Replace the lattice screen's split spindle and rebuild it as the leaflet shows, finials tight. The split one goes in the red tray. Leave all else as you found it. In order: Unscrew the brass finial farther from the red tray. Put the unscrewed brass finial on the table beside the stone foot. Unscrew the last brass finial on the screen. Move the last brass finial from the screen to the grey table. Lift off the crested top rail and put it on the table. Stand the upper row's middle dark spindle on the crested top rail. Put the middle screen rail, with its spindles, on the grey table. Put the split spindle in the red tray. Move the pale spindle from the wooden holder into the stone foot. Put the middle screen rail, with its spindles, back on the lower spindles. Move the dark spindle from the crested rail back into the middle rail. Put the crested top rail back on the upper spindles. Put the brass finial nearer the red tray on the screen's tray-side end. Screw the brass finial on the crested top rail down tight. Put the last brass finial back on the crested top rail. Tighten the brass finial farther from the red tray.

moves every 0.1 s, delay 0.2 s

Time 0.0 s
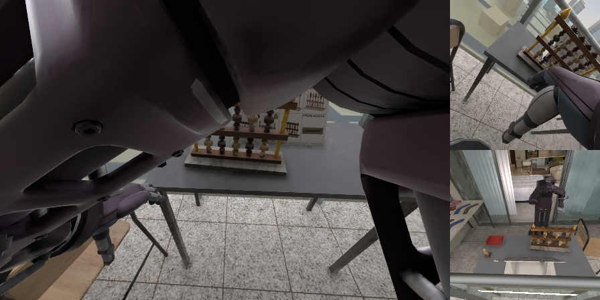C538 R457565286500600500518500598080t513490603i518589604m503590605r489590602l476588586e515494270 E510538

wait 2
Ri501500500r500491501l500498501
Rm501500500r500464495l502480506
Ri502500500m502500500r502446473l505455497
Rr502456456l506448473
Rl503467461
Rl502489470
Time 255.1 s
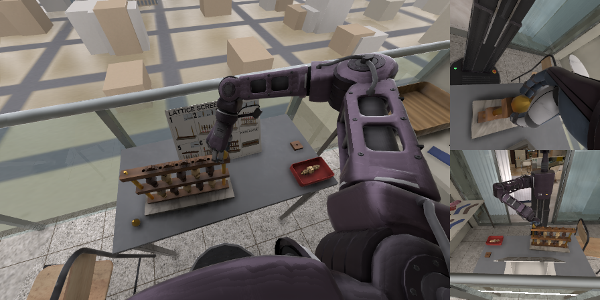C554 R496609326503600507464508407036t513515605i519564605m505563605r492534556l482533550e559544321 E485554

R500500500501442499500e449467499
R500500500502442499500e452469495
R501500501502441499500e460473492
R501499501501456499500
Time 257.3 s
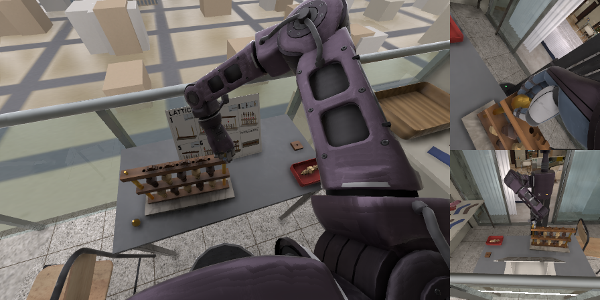C554 R496609327496600507559508420019t512524604i520555605m504556604r492534552l483533547e532526321 E485554

R500500498500558500500t504518494i497491497m499491497r500500498l500500498e558529497
R499500498500557500500t504513496i498493498m501494498r500500498e553524492
R499500498501558500500t504510498i499495499m501496499r500501498l500501499
R499500498501558500500t503508498i499495499m501497499l500501499e540501485
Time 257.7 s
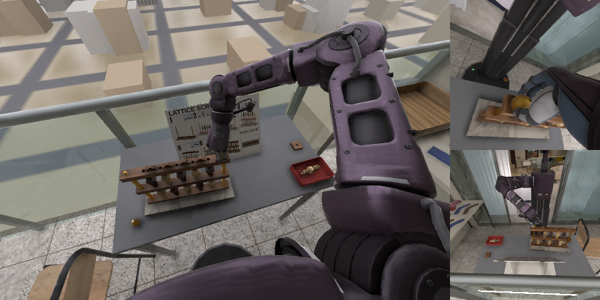C554 R496609327503600507471508405020t512523604i520555605m504556605r492533549l482533545e551534322 E485554

R499500499500555500500t503514496i499493498m500494498
R499500499500553501500t504522493i498489497m500491497r499501500l500501500e521487487
R499500499501547501500t505528489i498485495m500487495l500501500
R499500499500539501500t505534484i498482493m500484493r499501500e498471493
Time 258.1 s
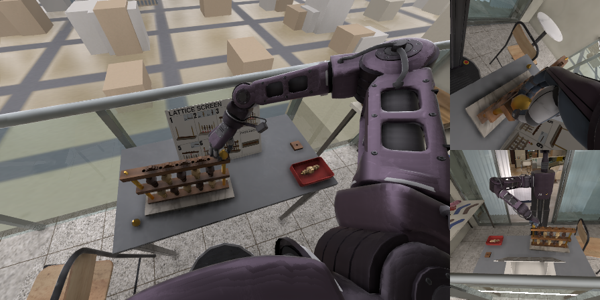C554 R495610327508600503410509457022t512521604i520556605m505556605r492534548l482534543e567536317 E485554

R499500498499533500500t505533485r500501499e495479496
R499500497499530500500t505532486i497483494m499485493
R499500497500533499500t506529488i497485495m499486494r500501499
R499500498500541499500t506525490i497487496m499488495
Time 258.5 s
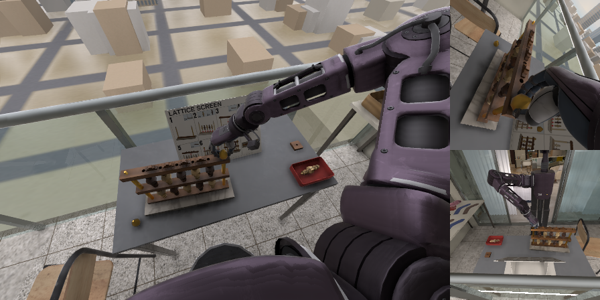C554 R495609327508600498401508514020t512523604i521555605m506556605r491535548l482535543e568526314 E485554

R499500499501547500500t506521493i498490497m500490496
R499500499501552500500t505517495i498491497m500492497e489519510
R498500499500556500500t504515496i499492498m500493498
R498500499500557500500t503513497i499492498m500494498e461500517
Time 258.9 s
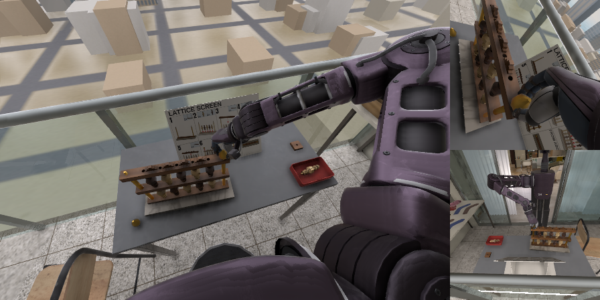C554 R495609327506600494424509565020t513522604i520556605m505556605r491536547l482535543e571533314 E485554

R498500499500557500500t503516496i499491498m500493498e446481515
R498500499500557499500t504521493i498489496m500491496e436467509
R498500499501553499500t505524491i498488496m500490496e438466502
R499500499501532499500t506523492e461477498
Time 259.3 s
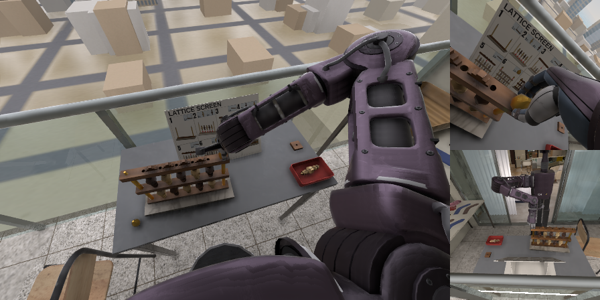C554 R495610327499600491495509599021t513521605i520556605m505555605r491536547l482535543e556533320 E485554

R499499499501512499500t508526490i498488496m499488495
Rt509528489i498486495m499486494
hold
Ri498487496
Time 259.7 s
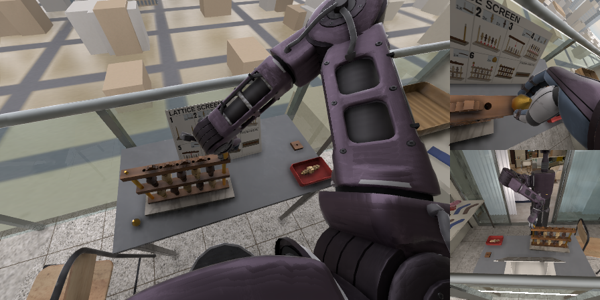C554 R496609327496600493542508590021t510522604i520555605m506557605r491536547l482535543e540523321 E485554

Rt505524491i498488496m500488495
R500499499499511500500t504523492e489493498
R500499499499527500500t503522492i498489497m500489496e472483494
R499499499500527500500t503521493i498490497m499489496e470482492
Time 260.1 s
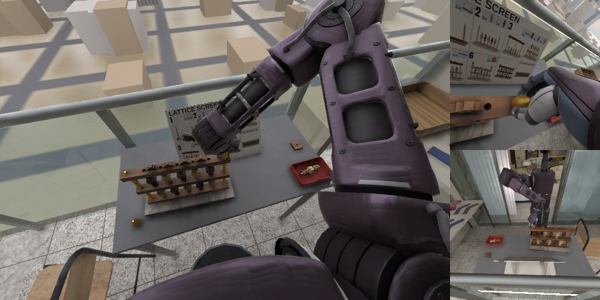C554 R495610327496600493542508590019t515523604i520554605m505556605r491536547l482535543e539523321 E485554

R500499498501514500500t504520494i498492498m499490497
R501499498500504500500t505517495i498494498m499491497
Rt505515495i498495498m499492497
Rt505511497i499496499m499494498
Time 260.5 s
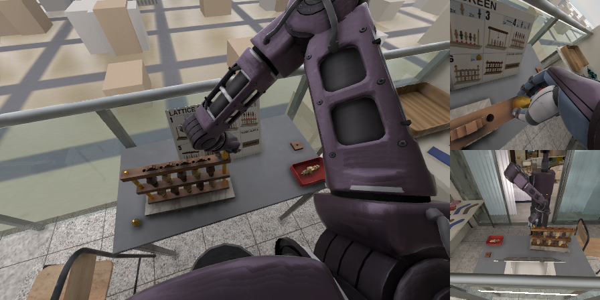C554 R496609327494600494567508574019t513523604i520553605m506557605r491536547l482535543e531518318 E485554

Rt502506499i500498500m500497500
Rt499500500i501500500m501500500
Rt499498500i500502500m500502500
Rt499496500i500504500m500504500
Rt499490500i500511500m500510500r500499502l500500501
Ri499511500m500507500r500499503l501498503
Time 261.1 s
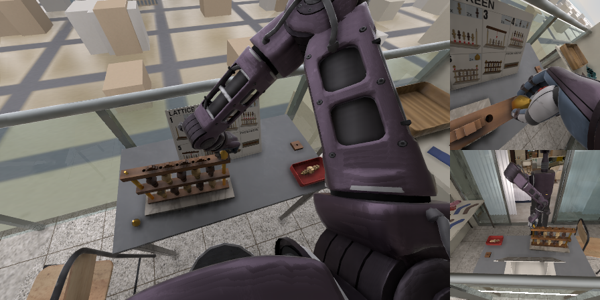C554 R495609327494600494568508573023t513521605i521555605m506558605r491536547l482535543e530518318 E485554

Rt500495500i499507500r500497504l501498505
Rr500499505l500499502
Rl500500501
Rr500500503l500500501
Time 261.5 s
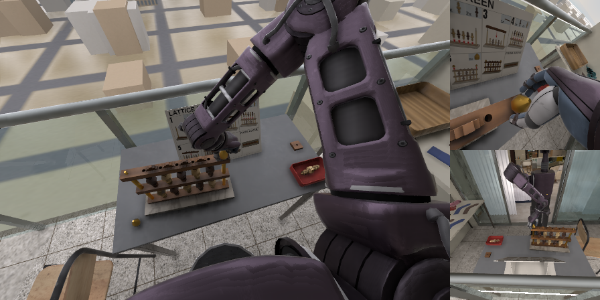C554 R496609327494600494568509573041t512512605i520566605m506566605r492534550l482533546e530518319 E485554

hold
Rr500500502
Rl500500501
Rl500500501
Rl500500501
Rl500500501
